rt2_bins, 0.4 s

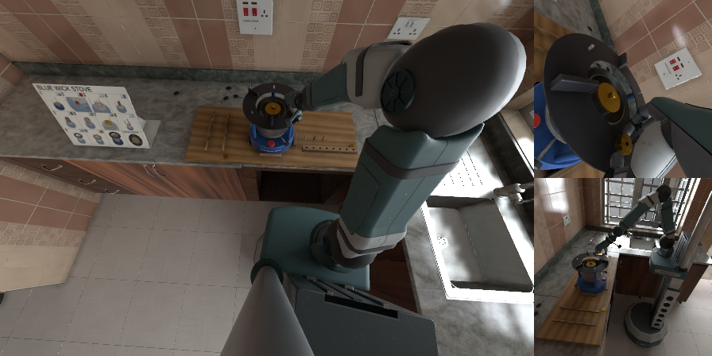R 540 184 255, 19 -18 -97, 78 63 4, 17, tips 17 24 107, 18 69 108, 7 44 71. Base. Head 12 67. Camera -3 185 831, 38 8 -92, 20 -98 0

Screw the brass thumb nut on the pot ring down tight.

0 140 125 129 133 131 117 208 128 128 128 128 128 128 128 128 129 128 128 128 128 128
